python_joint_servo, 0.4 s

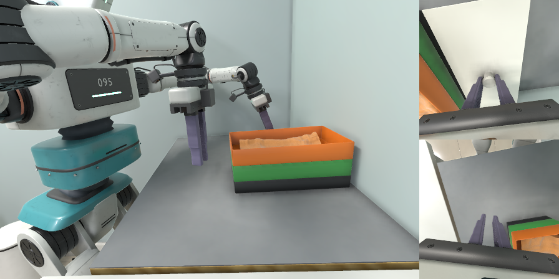R joints 102 17 -89 96 -78 93 -101, 420 -25 143, 0 0 -100, 0 100 0, 20. L joints 90 67 -89 100 -106 78 -128, 538 400 81, 33 11 -94, -31 95 0, 33. Torso joints 294. Base. Camera 633 -457 330, -37 88 -29, 93 37 -9
right.servo_j([1.777, 0.303, -1.554, 1.682, -1.370, 1.631, -1.759])
right.gripper.move(0.020)
left.servo_j([1.574, 1.164, -1.556, 1.737, -1.843, 1.369, -2.228])
left.gripper.move(0.033)
torso.move(0.294)
base.move(0.000, 0.000, 0.000)

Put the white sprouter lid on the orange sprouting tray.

right.servo_j([1.780, 0.303, -1.550, 1.681, -1.366, 1.634, -1.760])
left.servo_j([1.789, 1.105, -1.524, 1.688, -1.720, 1.578, -2.259])
left.gripper.move(0.000)
torso.move(0.292)
